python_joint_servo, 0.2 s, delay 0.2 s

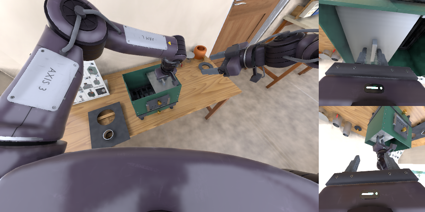R joints 100 82 -85 124 -50 11 76, 507 -191 455, 52 58 -63, -84 50 -23, 74. L joints 108 -6 -127 70 -63 8 12, 603 3 261, 34 16 -93, -43 90 0, 31. Torso joints 720. Base. Camera 122 -1 755, 50 2 -87, 4 -100 0
right.servo_j([1.748, 1.434, -1.480, 2.173, -0.871, 0.199, 1.328])
right.gripper.move(0.074)
left.servo_j([1.888, -0.103, -2.217, 1.226, -1.102, 0.139, 0.215])
left.gripper.move(0.031)
torso.move(0.720)
base.move(0.000, 0.000, 0.000)

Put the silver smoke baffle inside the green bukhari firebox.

right.servo_j([1.720, 1.392, -1.507, 2.280, -0.934, 0.091, 0.969])
left.servo_j([1.898, -0.096, -2.210, 1.245, -1.109, 0.137, 0.222])
left.gripper.move(0.032)
